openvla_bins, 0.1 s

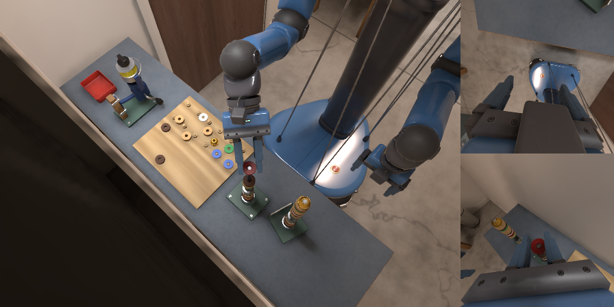R 43 29 637, 11 94 32, -99 11 1, 30. L 384 67 787, 5 39 92, -72 -63 30, 94. Base. Camera 892, -5 -39 -92

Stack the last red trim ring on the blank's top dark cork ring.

128 133 138 128 128 128 73 128 128 128 128 128 128 255 128 128 128
